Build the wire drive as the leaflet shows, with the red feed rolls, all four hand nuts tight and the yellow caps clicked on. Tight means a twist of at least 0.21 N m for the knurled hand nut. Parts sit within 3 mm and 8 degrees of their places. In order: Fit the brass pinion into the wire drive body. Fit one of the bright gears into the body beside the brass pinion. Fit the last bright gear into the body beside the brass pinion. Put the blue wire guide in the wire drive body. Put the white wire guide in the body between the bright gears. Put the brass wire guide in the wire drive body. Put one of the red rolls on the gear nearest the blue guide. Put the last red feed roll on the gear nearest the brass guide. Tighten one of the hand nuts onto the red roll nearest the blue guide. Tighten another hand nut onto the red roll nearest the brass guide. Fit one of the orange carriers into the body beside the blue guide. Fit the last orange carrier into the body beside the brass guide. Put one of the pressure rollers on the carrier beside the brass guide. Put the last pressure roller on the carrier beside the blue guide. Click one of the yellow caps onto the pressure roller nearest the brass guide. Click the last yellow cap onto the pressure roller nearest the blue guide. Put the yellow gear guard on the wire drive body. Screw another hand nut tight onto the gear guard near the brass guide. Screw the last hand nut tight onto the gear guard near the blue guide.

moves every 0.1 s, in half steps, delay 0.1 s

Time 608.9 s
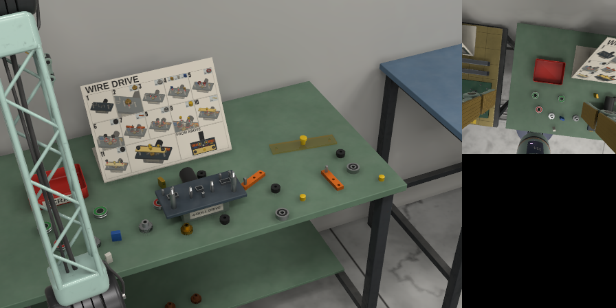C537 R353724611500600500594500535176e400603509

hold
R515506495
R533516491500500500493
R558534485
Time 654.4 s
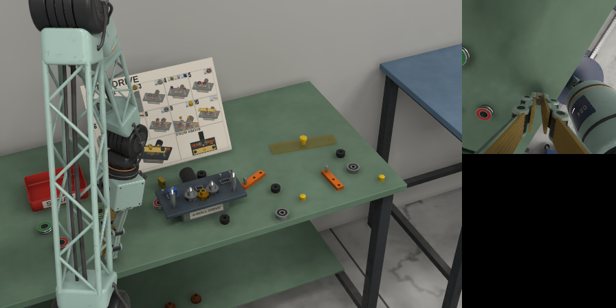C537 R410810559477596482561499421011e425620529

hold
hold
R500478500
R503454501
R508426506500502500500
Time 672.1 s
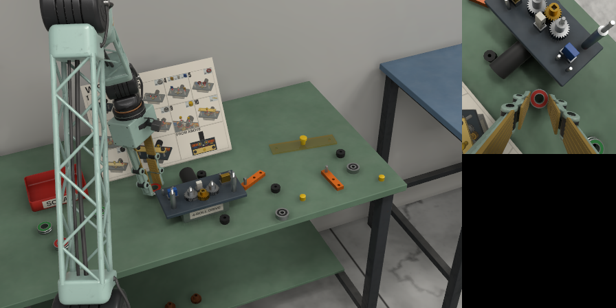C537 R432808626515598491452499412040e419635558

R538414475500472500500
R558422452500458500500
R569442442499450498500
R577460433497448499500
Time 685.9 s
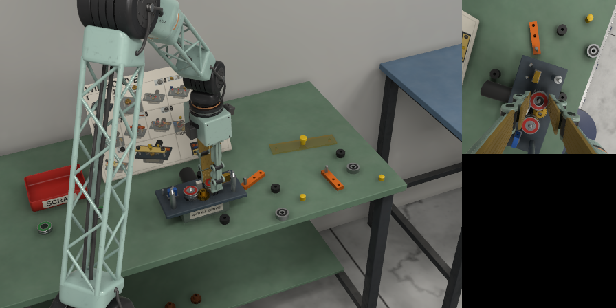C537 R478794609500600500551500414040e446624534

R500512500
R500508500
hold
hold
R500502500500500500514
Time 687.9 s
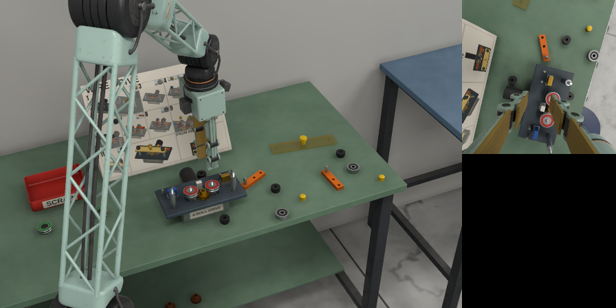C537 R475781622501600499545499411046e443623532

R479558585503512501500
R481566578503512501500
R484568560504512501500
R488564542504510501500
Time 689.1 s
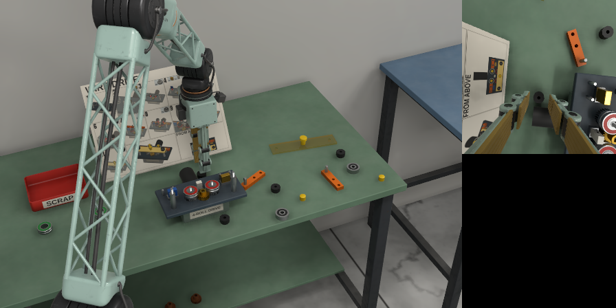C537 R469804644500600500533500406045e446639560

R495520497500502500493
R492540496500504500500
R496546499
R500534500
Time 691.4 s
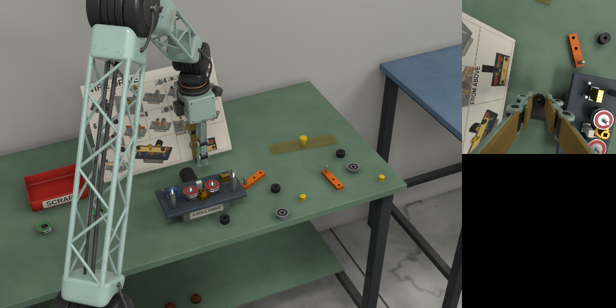C537 R468796642500600501544501410028e444636556

R494438441498436501500
R490450430498438501500
R489466420496438499500
R489476413496436499500
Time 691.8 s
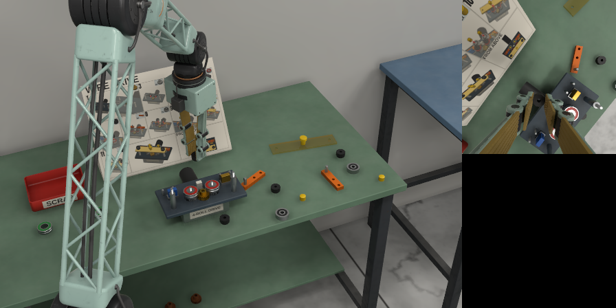C537 R466783629500600502580501440027e440626540

R490490411496436499500
R491500413496438501500
R490514423496444501500
R490520438496452499500
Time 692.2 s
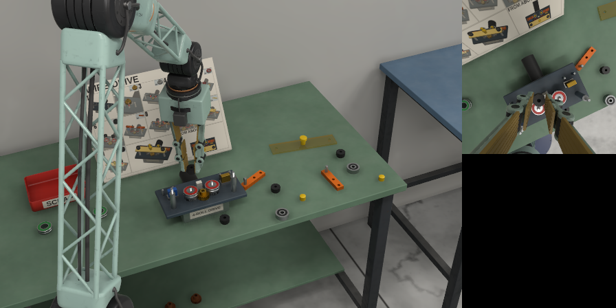C537 R464781610500600502598500483027e437619525

R494528462496470499500
R498528482496486499500
R501518496
R500506500
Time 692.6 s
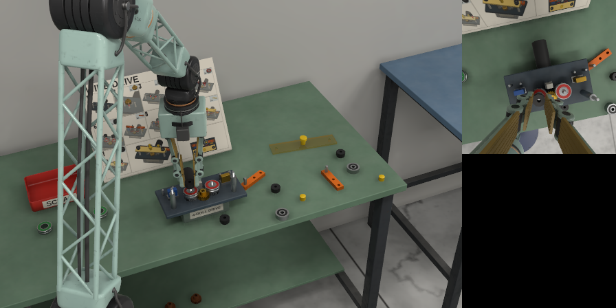C537 R463787603500600500600500502027e437618523

R500500500
hold
hold
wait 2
R500496500
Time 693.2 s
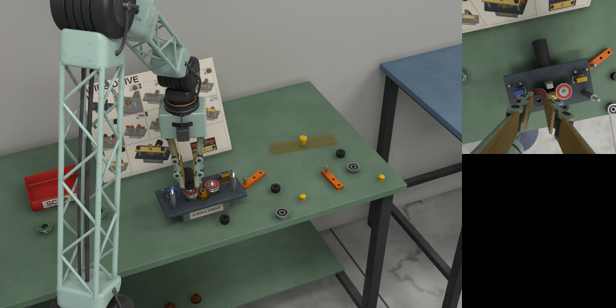C537 R463787603500600500600500502027e437619524

R500498500
R500504500
R500512500
R500512500
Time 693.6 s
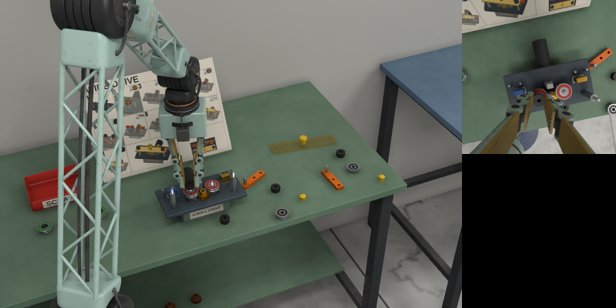C537 R463787603500600500600500502027e437619524

R500510500
hold
hold
R500502500500532500500
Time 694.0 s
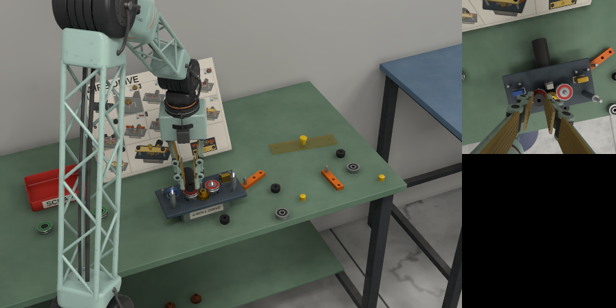C537 R463789603500600500600500502027e437619525

R500502500500566500500
R500502500500578500500
R500502500500578500500
R500502500500578500500
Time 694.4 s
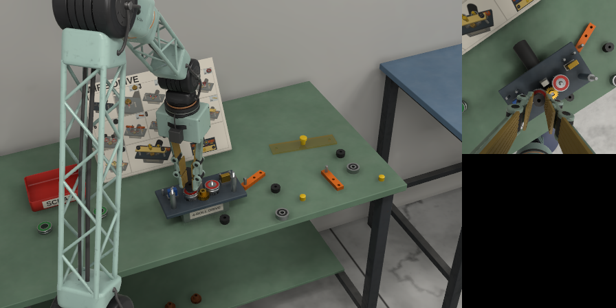C537 R463789603500600500591500457027e438619525

R500502500500578500500
R500502500500578500500
R500502500500578500500
R500502500500578500500
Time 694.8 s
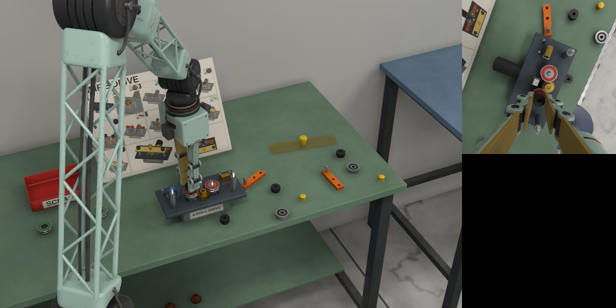C537 R463789603500600500552500415027e438619525

R500502500500578500500
R500502500500578500500
R500502500500578500500
R500502500500578500500
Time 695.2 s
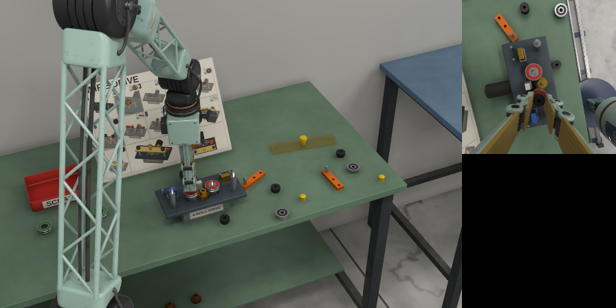C537 R463789603500600500496500400027e438619525

R500502500500578500500
R500502500500578500500
R500502500500576500500
R500502500500578500500
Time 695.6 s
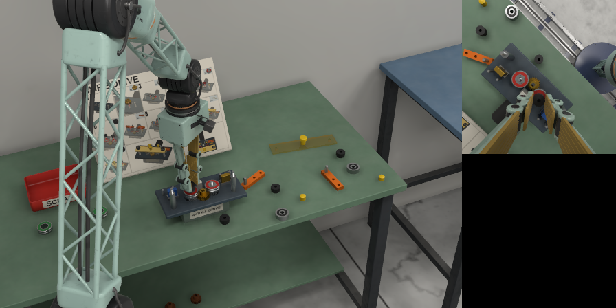C537 R463789603500600500441500419027e438619525

R500502500500578500500
R500502500500578500500
R500502500500578500500
R500502500500578500500
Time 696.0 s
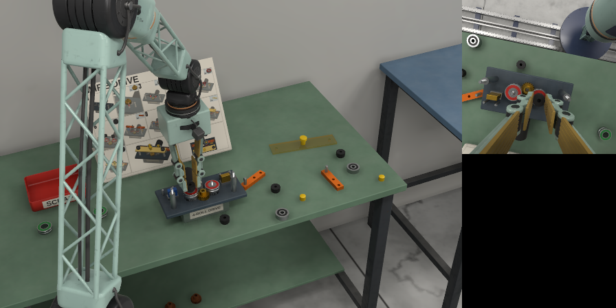C537 R463789603500600500406500465027e438619525

R500502500500572500500
R500502500500544500500
hold
R500502500500502500500
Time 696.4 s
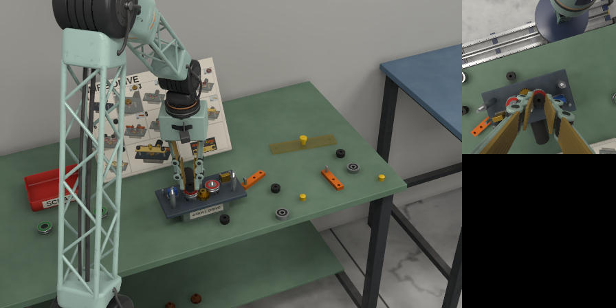C537 R463789603500600500400500506027e438619525

hold
hold
R500502500500498500515
R500502500500498500509
hold
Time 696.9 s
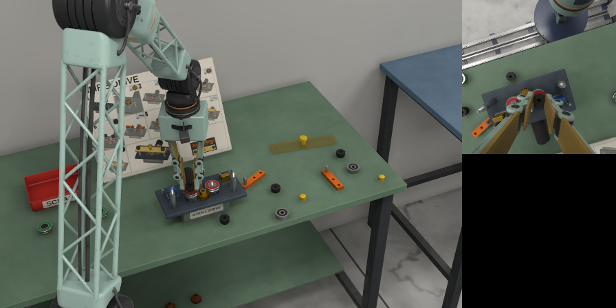C537 R463789603500600500400500507027e438619525

hold
R500500500500494500500
R500500500500466500500
R500500500500434500500
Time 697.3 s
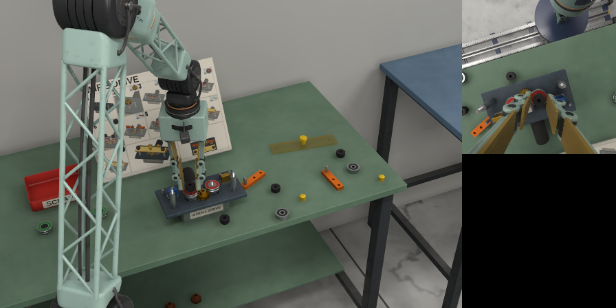C537 R463789603500600500400500505036e438619525

R500500500500418500500
R500500500500416500500
R500500500500418500500
R500500500500418500500
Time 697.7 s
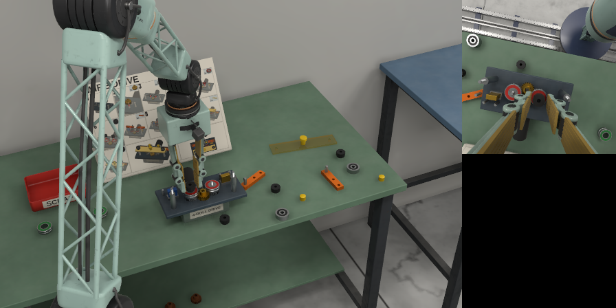C537 R463789603500600500413500451036e438619525

R500500500500418500500
R500500500500418500500
R500500500500418500500
R500500500500418500500
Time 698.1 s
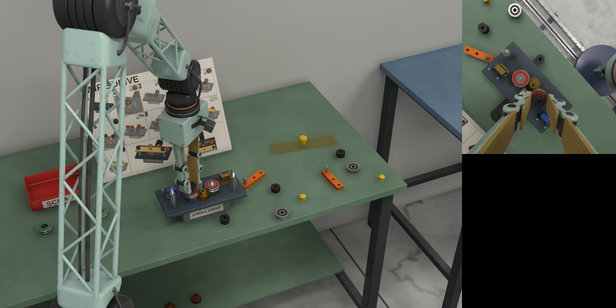C537 R463789603500600500458500409036e438619525

R500500500500418500500
R500500500500416500500
R500500500500418500500
R500500500500418500500
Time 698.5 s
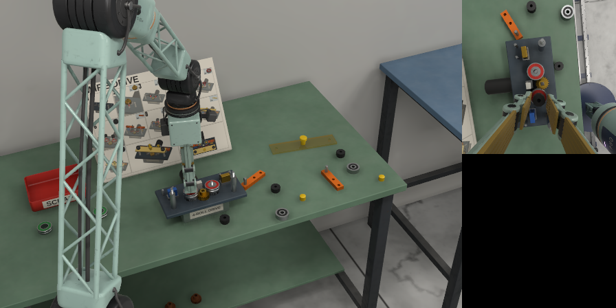C537 R463789603500600500519500402036e438619525

R500500500500418500500
R500500500500418500500
R500500500500418500500
R500500500500416500500
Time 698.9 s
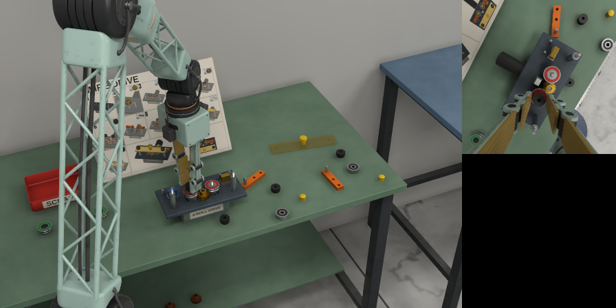C537 R463789603500600500573500432036e438619525

R500500500500416500500
R500500500500418500500
R500500500500418500500
R500500500500418500500
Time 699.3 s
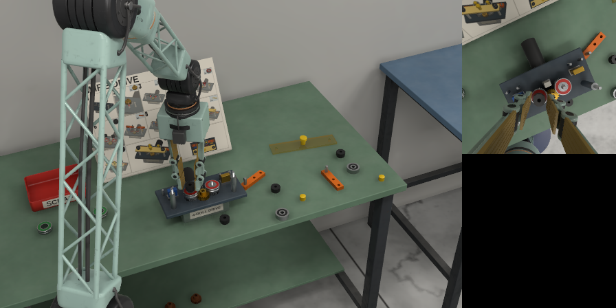C537 R463789603500600500599500488036e438619525

R500500500500418500500
R500500500500418500500
R500500500500416500500
R500500500500418500500
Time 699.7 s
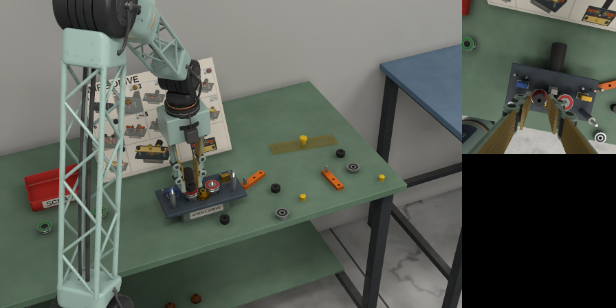C537 R463789603500600500587500549036e438619525

R500500500500418500500
R500500500500418500500
R500500500500418500500
R500500500500416500500
